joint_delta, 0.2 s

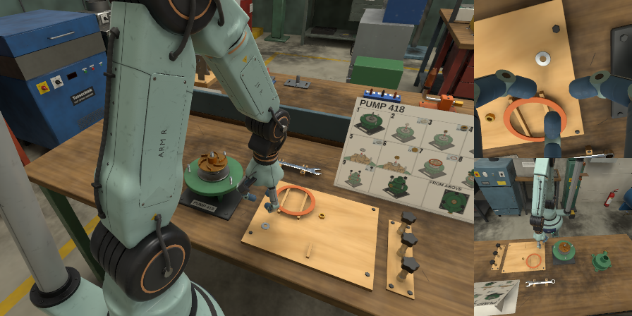R joints 15 7 134 5 31 -67, 306 -87 92, 0 1 -100, 67 74 1, 35, tips 0 -26 132, 22 13 132, -22 12 132. Torso joints 273. Base. Camera -199 -261 653, 71 35 -61, 43 -90 -2

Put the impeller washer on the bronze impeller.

R524568517517413432501t500500500i500500500m500500500
